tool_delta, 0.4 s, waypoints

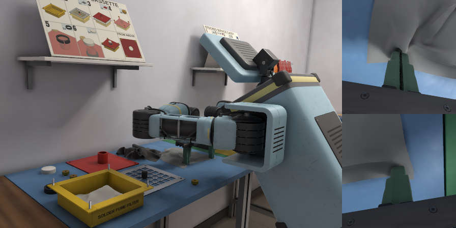R 212 397 1318, 1 100 1, 67 -1 74, 0. L 85 390 1210, -1 100 0, 67 0 75, 2. Base. Camera 410, 1 15 99, 100 -4 0

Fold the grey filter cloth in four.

R500501503500500500500 L500496503500500500513 B500500500
